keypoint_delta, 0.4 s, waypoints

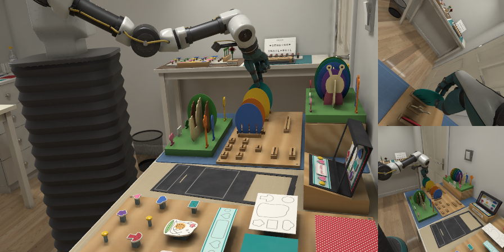R 224 272 1243, 23 97 -9, 29 2 96, 13, tips 15 32 125, 24 61 126, 6 61 125, -10 40 66, -21 39 60. Base. Camera 383, -3 31 95, 100 9 0

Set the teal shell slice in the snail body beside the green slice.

R500501500504500511497499489t500507500i500494500m500495500l500500500
